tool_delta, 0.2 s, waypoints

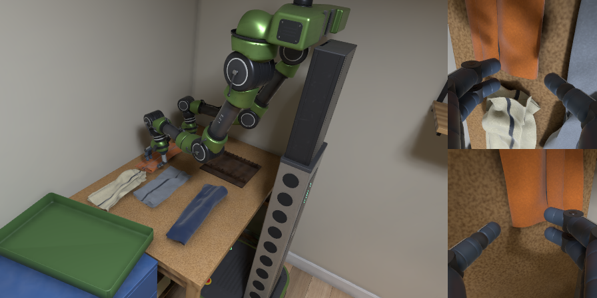R -120 875 1440, -28 95 15, -81 -32 49, 46, tips 0 -32 145, 12 31 147, -12 31 147. L -238 874 1228, -27 95 17, 82 31 -47, 46, tips 0 32 145, 12 -31 147, -12 -31 146. Base. Camera 939, 7 52 85, 99 -13 0

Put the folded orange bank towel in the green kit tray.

R501504511508499500501t500500500i500500500m500500500 L502498511492500501501t500500500i500500500m500500500 B500500500
